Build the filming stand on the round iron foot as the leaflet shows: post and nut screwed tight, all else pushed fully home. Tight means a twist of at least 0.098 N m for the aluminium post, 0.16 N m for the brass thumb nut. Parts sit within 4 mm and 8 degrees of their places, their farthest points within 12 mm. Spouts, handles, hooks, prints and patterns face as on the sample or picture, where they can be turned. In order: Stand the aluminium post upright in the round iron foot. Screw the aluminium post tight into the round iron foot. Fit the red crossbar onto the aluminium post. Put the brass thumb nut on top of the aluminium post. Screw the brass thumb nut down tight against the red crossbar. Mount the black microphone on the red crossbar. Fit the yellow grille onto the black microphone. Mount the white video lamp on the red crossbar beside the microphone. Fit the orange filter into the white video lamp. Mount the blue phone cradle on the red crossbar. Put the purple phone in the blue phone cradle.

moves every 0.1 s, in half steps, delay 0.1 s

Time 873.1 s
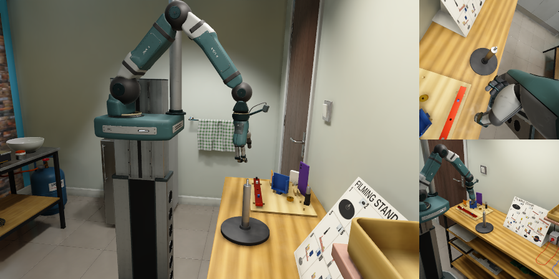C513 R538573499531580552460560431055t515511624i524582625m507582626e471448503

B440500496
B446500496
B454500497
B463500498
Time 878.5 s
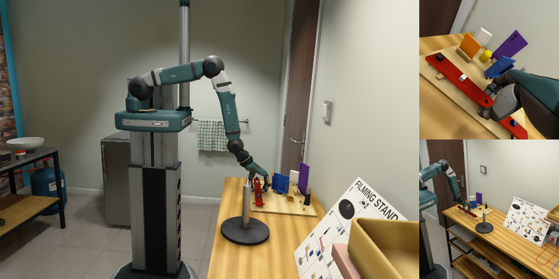C513 R559627532500600498599500487029t515523625i524567625m507567625e502490537

Rt501517496i499496499m499495498
Rt501516496i499493498m499494497
Rt501515496i499492498m499492497
hold
R500492500m500492498
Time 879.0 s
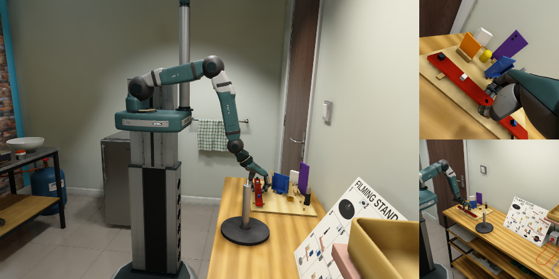C513 R559627532500600498599500487025t515527624i523567625m506567625e503490537

R500482500
R499468502
R498454503
R492432507
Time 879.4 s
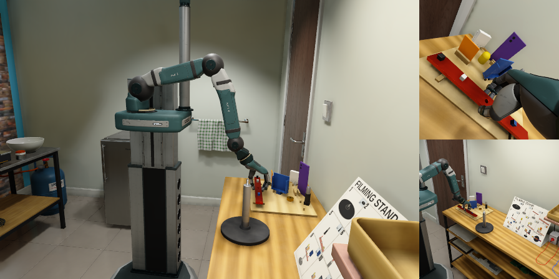C513 R558622532500600498599500487025t515527624i524567625m506567625e501485537

R485408513500498500500
R477394520500496500500
R469388527500494500500
R463386532500494500500
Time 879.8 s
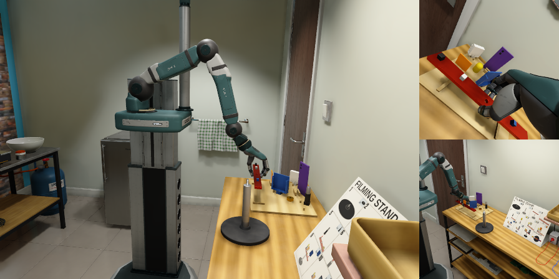C513 R556606534500600498599499489025t515527624i524567625m506567625e494471539

R460386532502494501500
R463396529500494503500
R468408526
R478436519500496500500
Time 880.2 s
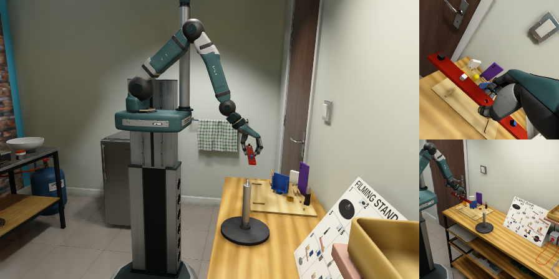C513 R548582541500600498600499493025t515527624i524567625m506567625e479451544

R490470510
hold
hold
hold
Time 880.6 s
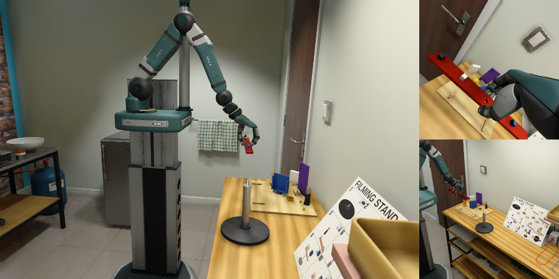C513 R545574543501600498600499495025t515527624i524567625m506567625e472445545

hold
hold
hold
hold
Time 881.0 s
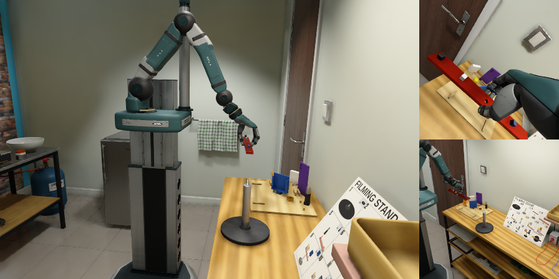C513 R545574543500600498600499495025t515527624i524567625m506567625e472445545

R499498502 B503500499
B510500500
B521500500
R500498497 B532500501
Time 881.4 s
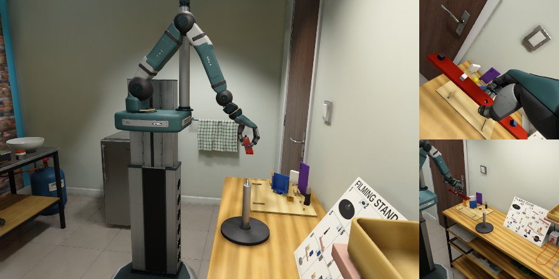C513 R545574542500600498600499495025t515527624i524567625m506567625e471445544

B542500502
B551500503
B558500503
B563500503
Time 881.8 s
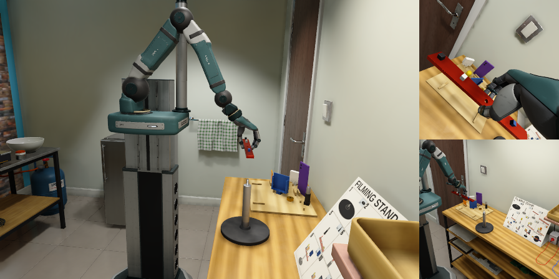C513 R543574525500600498600499495025t515527624i524567625m506567625e469445527

B566500502
B567500502
B567500502
B565500503
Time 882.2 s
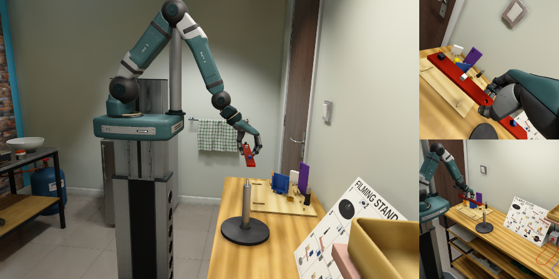C513 R539574498500600498600499495025t515527624i524567625m506567625e466445500

B561500503
B554500502
B547500502
B538500501
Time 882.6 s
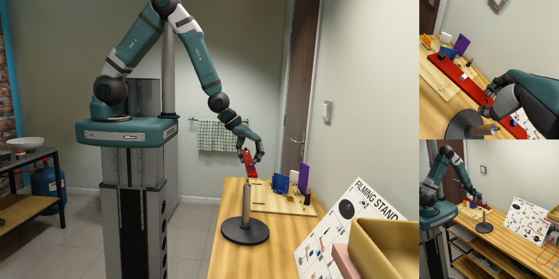C513 R537574473500600498600499496025t515527624i524567625m506567625e463445474

B527500501
B516500500
hold
hold
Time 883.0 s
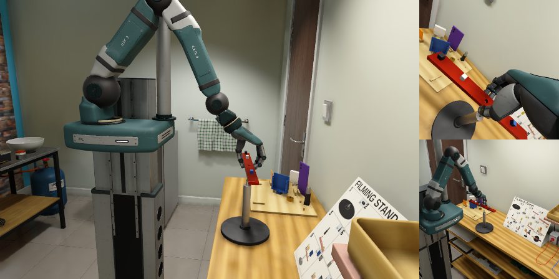C513 R535574461501600499600499497025t515527624i524567625m506567625e462445462

Rt500515496m500492497
hold
hold
hold
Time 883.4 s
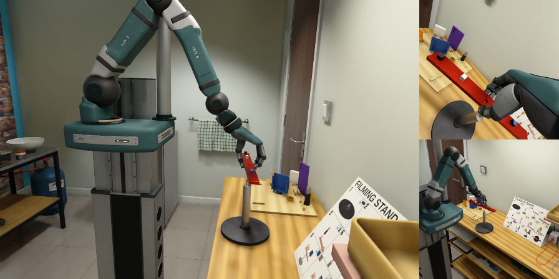C513 R535574461500600498600499497025t515527624i524567625m507567625e462445462

hold
R497506485500502500500
R493514470498506499500
R491522466498506499500
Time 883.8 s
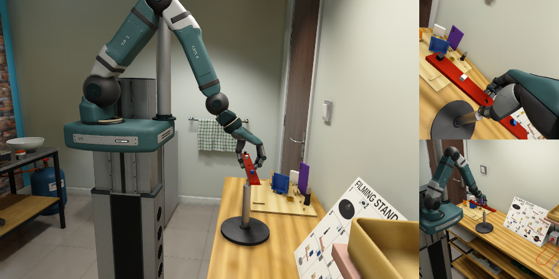C513 R535575460500600498600499496025t515527624i524567625m507567625e462446461

R493524472497504500500
R495516484
R498504493
hold
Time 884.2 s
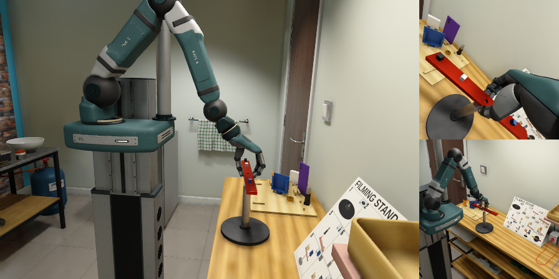C513 R534580454500600497600499493025t515527624i524567625m507567625e465448458

hold
hold
hold
hold
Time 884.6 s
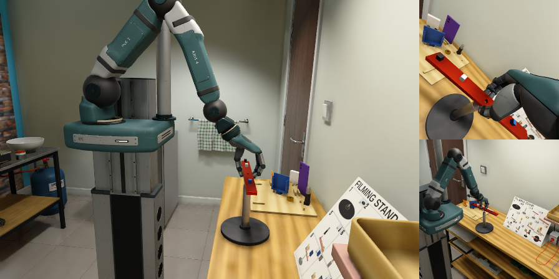C513 R534579454500600497600499493025t515527624i524567625m507567625e465448458

R500506500
R502514501
R500516503
R499514502
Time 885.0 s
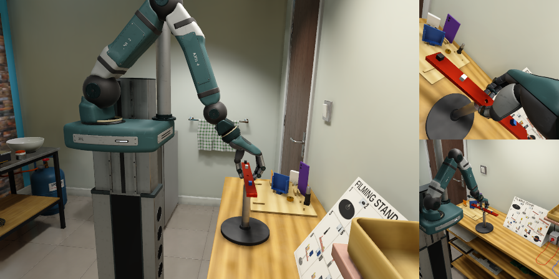C513 R534582454500600497600499493025t515527624i524567625m507567625e466449458

R499508502
hold
hold
hold
R498510499
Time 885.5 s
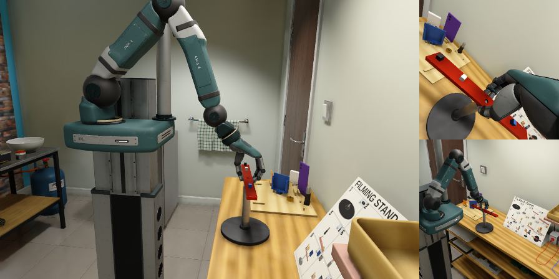C513 R534583454500600497600499493025t515527624i524567625m507567625e468451458

R498520499
R500518500t502515496m499491496
R500512500
hold
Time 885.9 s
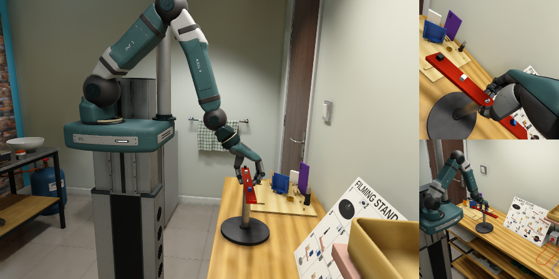C513 R534587454500600497600499493025t515527624i524567625m507567625e470453458

hold
Rt501511497i499495499m500494498
Rt500504499i500498499m500498499
Rt500499500i500501500m500501500
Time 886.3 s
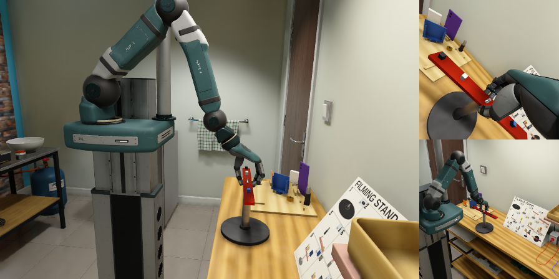C513 R534587454500600497600499493025t516527624i523567625m506567625e471453458

R500496500t500497500i500503500m500503500
R500486500t500495500i500505500m500505500
R500474500t500490500i500509500m500509500
R499460502t500492500i500507500
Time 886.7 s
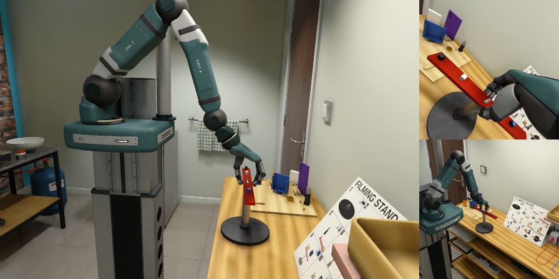C513 R534586454501600497600499493032t515523624i523570625m506570625e470452458

R497452500t500496500
R497466500
hold
hold
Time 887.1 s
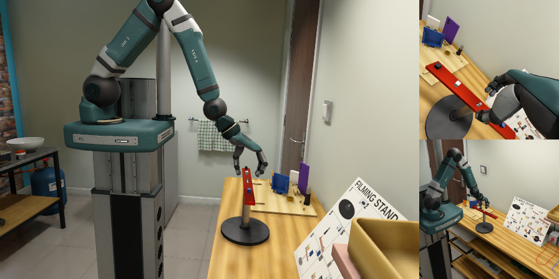C513 R534578454501600497600499493046t515516624i523577625m506577625e464447458

hold
hold
hold
B496500500
